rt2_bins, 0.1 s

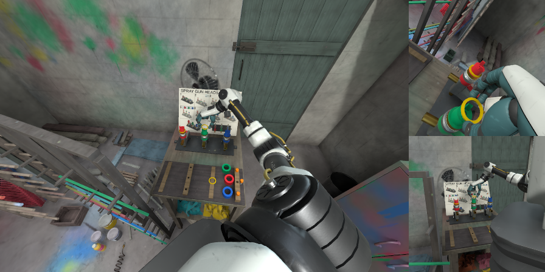R 513 -441 1010, 10 10 -99, 72 68 15, 34, tips 15 21 124, 24 71 125, 6 70 125, -9 41 60, -22 40 54. Base. Head -40 45. Camera 56 -58 1538, 54 -45 -71, -64 -77 0

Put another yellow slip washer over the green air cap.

0 128 128 128 128 128 128 203 128 128 128 128 128 128 128 128 128 128 128 128 128 128 128 128 128 128 128 128
